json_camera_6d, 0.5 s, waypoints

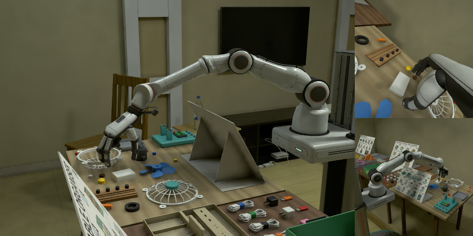R -234 170 1540, 1 97 26, -85 14 -50, 96, tips 21 8 176, 33 126 178, 9 125 178, -14 57 94, -31 55 84. Base. Camera 631, -1 -97 -26
{"arm": {"position": [-0.234, 0.170, 1.540], "rotation": [0.521, 0.214, -0.826, -0.854, 0.142, -0.501], "gripper": 0.096, "thumb": [0.021, 0.008, 0.176], "index": [0.033, 0.126, 0.178], "middle": [0.009, 0.125, 0.178], "ring": [-0.014, 0.057, 0.094], "little": [-0.031, 0.055, 0.084]}, "base": [0.000, 0.000, 0.000]}

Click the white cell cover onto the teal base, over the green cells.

{"arm": {"position": [-0.223, 0.211, 1.521], "rotation": [0.521, 0.217, -0.826, -0.854, 0.135, -0.503], "gripper": 0.095, "thumb": [0.021, 0.008, 0.176], "index": [0.033, 0.125, 0.178], "middle": [0.009, 0.124, 0.178], "ring": [-0.015, 0.057, 0.094], "little": [-0.030, 0.056, 0.084]}, "base": [0.000, 0.000, 0.000]}
